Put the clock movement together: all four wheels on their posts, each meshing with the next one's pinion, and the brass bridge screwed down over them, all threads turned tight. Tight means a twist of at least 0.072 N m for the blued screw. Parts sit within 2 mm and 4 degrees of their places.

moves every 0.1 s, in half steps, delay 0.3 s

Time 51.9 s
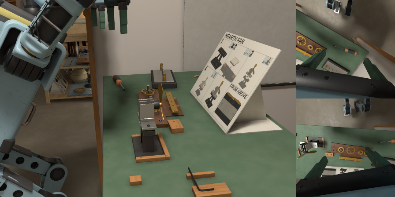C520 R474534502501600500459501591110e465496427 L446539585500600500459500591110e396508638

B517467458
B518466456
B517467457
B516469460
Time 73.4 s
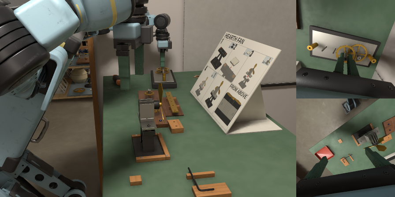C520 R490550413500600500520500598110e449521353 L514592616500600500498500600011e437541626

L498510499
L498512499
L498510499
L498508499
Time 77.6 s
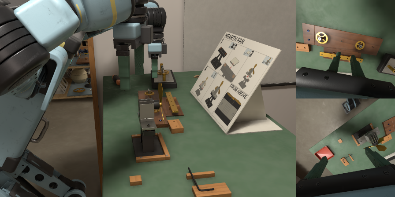C520 R490550413500600500520500598110e449521353 L503579526500600500497500600030e470527595

L492542445
L495546472
L498540490
L500528497
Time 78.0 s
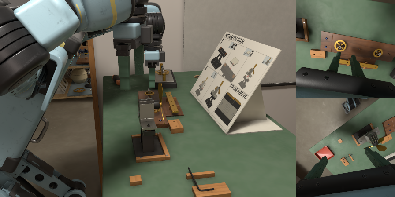C520 R490550413500600500520500598110e449521353 L500585504500600500498500600030e479527577

L500514500
hold
hold
L504512501
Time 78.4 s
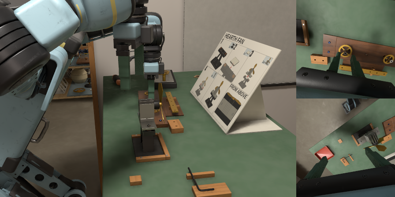C520 R490550413500600500520500598110e449521353 L500592502500600500497500600030e480531575

L506524500
L504534501
L503536500
L500528500
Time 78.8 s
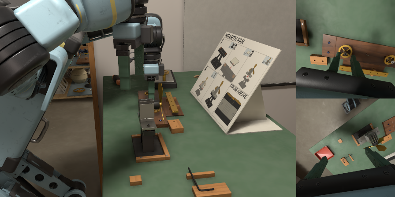C520 R489550413500600500520500598110e449521353 L501594502500600500497500600030e480532575

L500520500
hold
hold
L500500500
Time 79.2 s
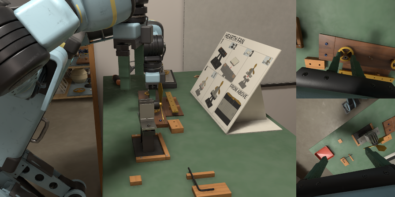C520 R490550413500600500520500598110e449521353 L501600502500600500498500600030e481535575

hold
L500500500500500500470
hold
hold
hold
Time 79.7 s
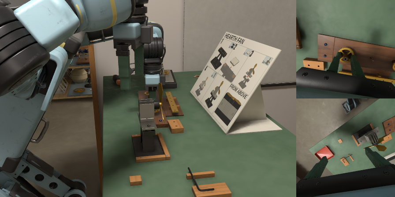C520 R490550413500600500520500598110e449521353 L501602502500600500497500600029e481536575

hold
hold
L500484500
L502464501e495476503
L502442504e491464508
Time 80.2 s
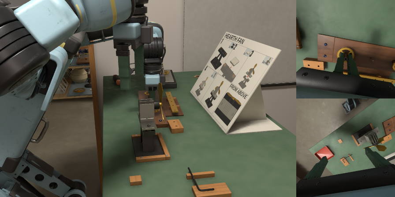C520 R490550413500600500520500598110e449521353 L501602502500600500497500600011e481536575

L502428513e488462511
L507426538e481466531
L510436565e472472553
L513458586e465486573
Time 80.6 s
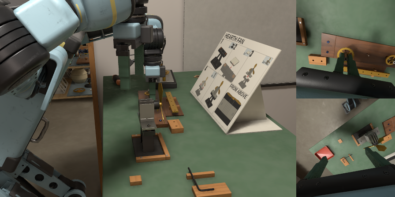C520 R490550413500600500520500598110e449521353 L501592502500600500498500600011e480532576

L514480597500500500500e463498576
L515494601
L515498601
L515500601
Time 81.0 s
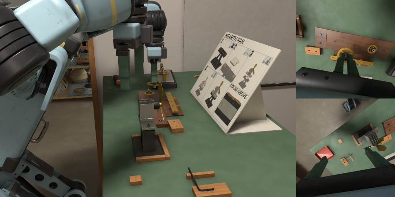C520 R490550413500600500520500598110e449521353 L504580521500600499498501600011e472526591

L514500603
L514500603e451506556
L515500601
L515500601501500498500
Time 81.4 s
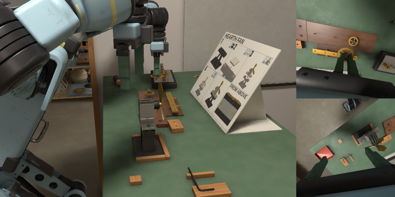C520 R490550413500600500520500598110e449521353 L506580543500600499498501600011e462530606

L515500601
L517500602
L515500601e460508531
L515500601e465506525
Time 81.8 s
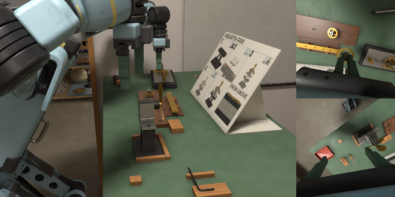C520 R490550413500600500520500598110e449521353 L509580563500600499498501600011e454532615

L515500601e467508522
L514504597e478510516
L513504588e481508513
L512508574e488504508
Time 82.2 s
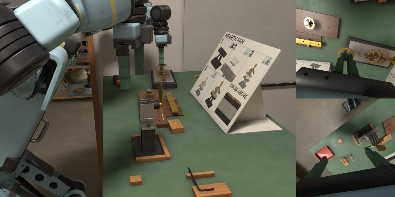C520 R490550413500600500520500598110e449521353 L512580588500600499498501600011e443535623

L509512556e489506506
L505516531
L501520511
L500512503
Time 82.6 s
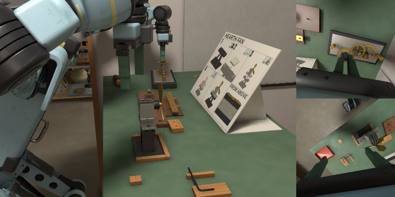C520 R490550413500600500520500598110e449521353 L514582605500600499498501600011e440536625

hold
hold
L501500498
L501502498
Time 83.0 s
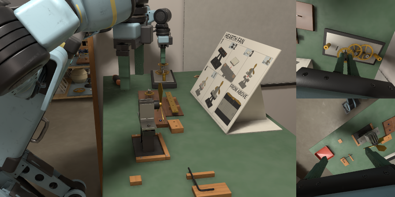C520 R490550413500600500520500598110e449521353 L514585607500600499498501600011e439538625

L500506497
L498506499
L500506500
L500506500
L500508500
L500510500
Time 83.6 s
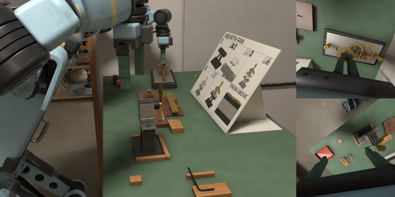C520 R490550413500600500520500598110e449521353 L514586606500600499498501600011e439538625

L500510500
L500510500
L498510499
L500512497
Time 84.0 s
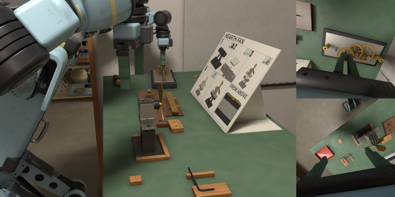C520 R490550413500600500520500598110e449521353 L514587606500600499498501600011e439539625

L501512498
L501510498500500500500
L500510500
L498512499
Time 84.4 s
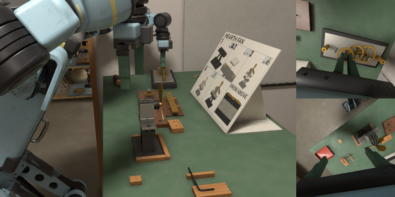C520 R490550413500600500520500598110e449521353 L514590606500600500497500600011e439540625

L500512500
L500510500
L500510497
L500512497
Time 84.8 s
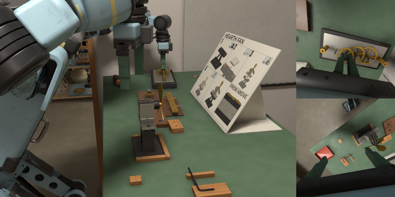C520 R490550413500600500520500598110e449521353 L514592606500600500497500600011e439541625

L498512499
L498510499
L498508499
L498506499
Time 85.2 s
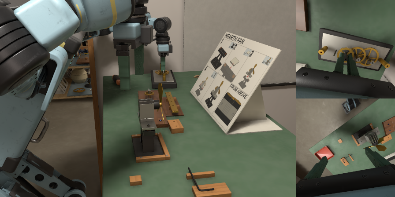C520 R490550413500600500520500598110e449521353 L514595606500600500497500600011e439542626

L500506497
hold
hold
L500500500500500500500
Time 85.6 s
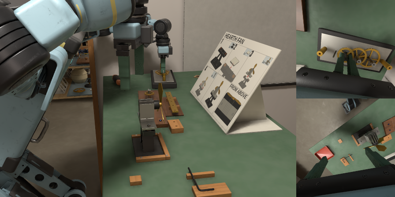C520 R490550413500600500520500598110e449521353 L514597606500600500497500600011e439542626

hold
hold
hold
L500500500500500500511
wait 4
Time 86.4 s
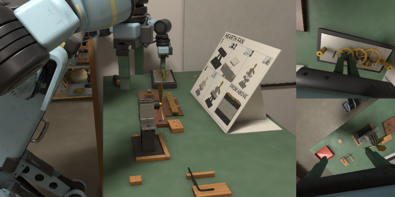C520 R490550413500600500520500598110e449521353 L514597606500600500497500600020e439542626

hold
L500486500500500500508
L498468499
L500446497
L498432490
L489438461
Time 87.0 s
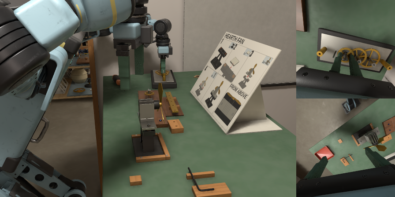C520 R490550413500600500520500598110e449521353 L514595606500600500497500600030e439541626

L481456428e507476492
L477476411
L475488407499500502500
L472498404
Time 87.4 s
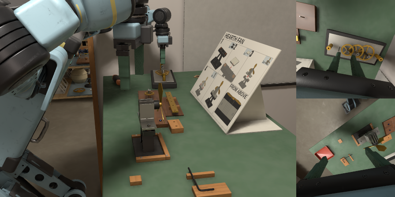C520 R490550413500600500520500598110e449521353 L513583603500600500497500600030e440538625

L472500404e522488484
L472500404e526482480
L472498404
L472500404
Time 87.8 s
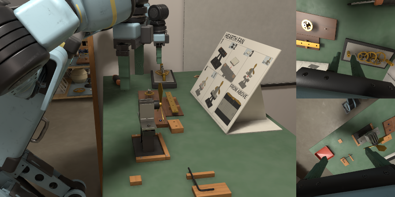C520 R490550413500600500520500598110e449521353 L507580579500600500497500600030e445534622

L474506405
L477516414497500500500
L479526426
L485536450e524502479
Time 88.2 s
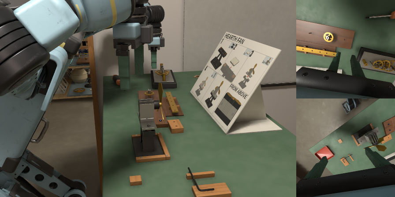C520 R490550413500600500520500598110e449521353 L502580558500600500497500600030e453532615

L491540474
L496536489
L500526497
L500514500
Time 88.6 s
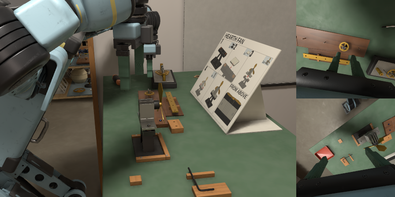C520 R490550413500600500520500598110e449521353 L499585545500600500497500600030e458532611

hold
hold
hold
L499512502
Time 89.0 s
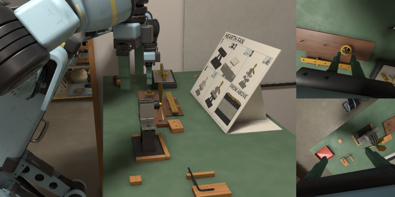C520 R490550413500600500520500598110e449521353 L498591543500600500497500600030e459534610

L499526502
L500536503
L499538502
L500532500
